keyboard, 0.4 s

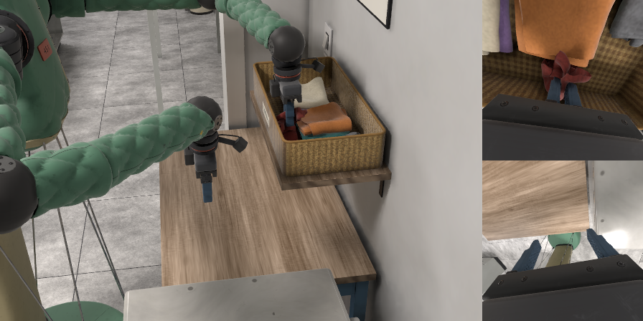R -110 779 1192, -3 97 25, 12 25 -96, 90. L 102 717 1382, 4 100 0, 13 0 -99, 9. Base. Camera 1871, -2 52 86, 100 3 0

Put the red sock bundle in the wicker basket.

L> a4 r31 s1 i1 l6 x5
